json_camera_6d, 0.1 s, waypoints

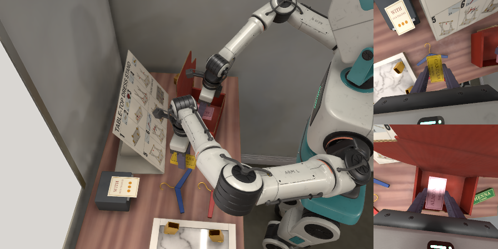R 57 -56 1261, -17 54 82, 27 -77 57, 54. L -8 116 1049, 0 63 78, 29 -75 60, 42. Base. Camera 1066, 0 -63 -78
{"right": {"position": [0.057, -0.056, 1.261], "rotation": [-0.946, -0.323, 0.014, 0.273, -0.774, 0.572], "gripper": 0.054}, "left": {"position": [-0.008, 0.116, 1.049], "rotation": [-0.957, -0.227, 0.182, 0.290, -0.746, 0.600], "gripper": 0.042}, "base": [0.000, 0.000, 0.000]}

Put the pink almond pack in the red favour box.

{"right": {"position": [0.057, -0.051, 1.268], "rotation": [-0.948, -0.317, 0.016, 0.269, -0.774, 0.573], "gripper": 0.048}, "left": {"position": [-0.009, 0.116, 1.050], "rotation": [-0.957, -0.227, 0.181, 0.290, -0.746, 0.600], "gripper": 0.036}, "base": [0.000, 0.000, 0.000]}
